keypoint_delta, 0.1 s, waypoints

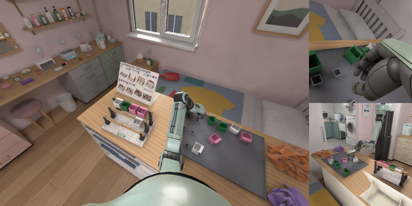R 293 709 531, 9 100 0, 99 -9 9, 14, tips 19 40 149, 30 73 150, 8 73 150, -13 49 80. Base. Camera 845, 0 73 68, 100 0 0

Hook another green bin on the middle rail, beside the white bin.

R550509515505500503496500496t500500500m500500500r500500499
